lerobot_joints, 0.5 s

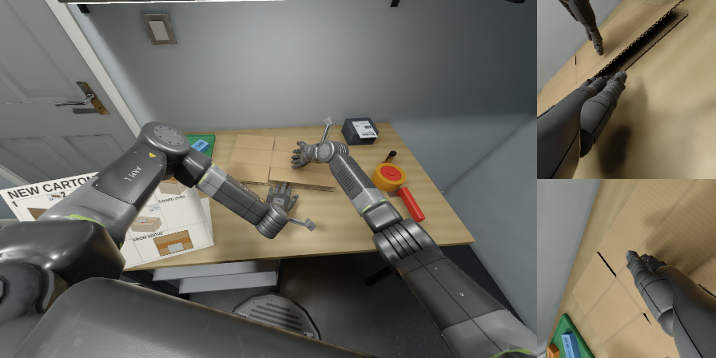R joints 49 1 -45 51 59 -44 97, 626 102 112, 12 97 -19, 58 -23 -78, 30, tips 55 104 74, 27 143 97, 4 153 102, -17 144 97, -40 123 85. L joints 75 19 -125 103 17 -72 120, 422 55 -12, 11 1 -99, -99 -2 -11, 32, tips 55 -104 74, 27 -144 97, 6 -159 93, -17 -145 97, -40 -123 85. Torso joints 379. Base. Head 14 52. Camera 63 18 645, 60 15 -78, 24 -97 0
{"right_j1.pos": 49.4, "right_j2.pos": 1.3, "right_j3.pos": -44.5, "right_j4.pos": 51.3, "right_j5.pos": 58.5, "right_j6.pos": -44.2, "right_j7.pos": 96.7, "right_grip.pos": 31, "right_thumb_x.pos": 55.1, "right_thumb_y.pos": 103.7, "right_thumb_z.pos": 74.1, "right_index_x.pos": 26.9, "right_index_y.pos": 143.3, "right_index_z.pos": 97.1, "right_middle_x.pos": 4.1, "right_middle_y.pos": 153.3, "right_middle_z.pos": 101.8, "right_ring_x.pos": -16.6, "right_ring_y.pos": 144.0, "right_ring_z.pos": 97.4, "right_little_x.pos": -39.8, "right_little_y.pos": 122.7, "right_little_z.pos": 85.4, "left_j1.pos": 74.6, "left_j2.pos": 18.9, "left_j3.pos": -125.1, "left_j4.pos": 103.0, "left_j5.pos": 16.8, "left_j6.pos": -71.8, "left_j7.pos": 119.6, "left_grip.pos": 34, "left_thumb_x.pos": 55.4, "left_thumb_y.pos": -104.1, "left_thumb_z.pos": 73.9, "left_index_x.pos": 26.5, "left_index_y.pos": -143.7, "left_index_z.pos": 96.6, "left_middle_x.pos": 5.9, "left_middle_y.pos": -159.4, "left_middle_z.pos": 93.2, "left_ring_x.pos": -17.4, "left_ring_y.pos": -144.9, "left_ring_z.pos": 97.0, "left_little_x.pos": -39.6, "left_little_y.pos": -122.7, "left_little_z.pos": 84.9, "t1.pos": 379.1, "forward.pos": 0.0, "left.pos": 0.0, "turn_left.pos": 0.0, "pan.pos": 13.7, "tilt.pos": 51.7}

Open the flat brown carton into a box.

{"right_j1.pos": 48.8, "right_j2.pos": 0.9, "right_j3.pos": -43.8, "right_j4.pos": 49.3, "right_j5.pos": 61.1, "right_j6.pos": -44.6, "right_j7.pos": 94.9, "right_grip.pos": 31, "right_thumb_x.pos": 55.8, "right_thumb_y.pos": 103.5, "right_thumb_z.pos": 74.2, "right_index_x.pos": 26.9, "right_index_y.pos": 143.3, "right_index_z.pos": 97.1, "right_middle_x.pos": 4.4, "right_middle_y.pos": 154.1, "right_middle_z.pos": 101.2, "right_ring_x.pos": -36.7, "right_ring_y.pos": 149.2, "right_ring_z.pos": 86.9, "right_little_x.pos": -40.1, "right_little_y.pos": 122.3, "right_little_z.pos": 85.3, "left_j1.pos": 74.1, "left_j2.pos": 20.2, "left_j3.pos": -123.2, "left_j4.pos": 96.6, "left_j5.pos": 18.0, "left_j6.pos": -65.5, "left_j7.pos": 115.6, "left_grip.pos": 34, "left_thumb_x.pos": 55.1, "left_thumb_y.pos": -103.7, "left_thumb_z.pos": 74.1, "left_index_x.pos": 27.0, "left_index_y.pos": -143.2, "left_index_z.pos": 96.3, "left_middle_x.pos": 2.0, "left_middle_y.pos": -159.2, "left_middle_z.pos": 93.7, "left_ring_x.pos": -17.4, "left_ring_y.pos": -145.1, "left_ring_z.pos": 96.7, "left_little_x.pos": -39.6, "left_little_y.pos": -122.8, "left_little_z.pos": 84.8, "t1.pos": 378.0, "forward.pos": -0.1, "left.pos": 0.0, "turn_left.pos": 0.0, "pan.pos": 13.7, "tilt.pos": 51.6}
